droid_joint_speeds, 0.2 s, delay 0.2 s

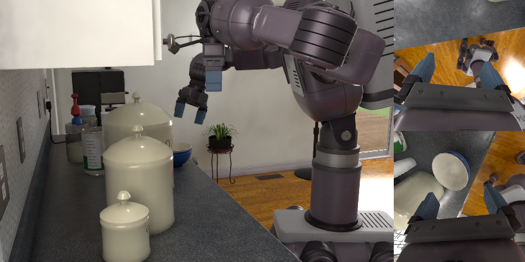R joints 82 62 -71 127 -112 67 -48, 547 -98 168, 25 28 -93, -67 -64 -37, 94. L joints 58 93 -22 134 107 -99 60, 453 314 330, 0 0 -100, 0 -100 0, 94. Torso joints 190. Camera 447 1319 429, 5 -98 -21, -100 -5 -1

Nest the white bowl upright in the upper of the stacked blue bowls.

done
